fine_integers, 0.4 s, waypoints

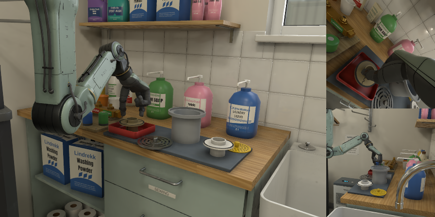R 442 170 999, 1 -19 -98, 97 25 -3, 10, tips 74 40 140, 20 85 150, 8 52 89, -14 48 79. Camera -179 -670 1265, 65 72 -23, 75 -66 4
44221,17001,99867,18338,23840,-2133,972,7431,4001,13995,1963,8529,15044,824,5236,8942,-1361,4802,7923

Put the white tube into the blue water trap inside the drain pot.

48552,8275,105859,18347,23839,-2179,987,7413,3988,14000,1943,8498,15063,810,5249,8891,-1364,4805,7866
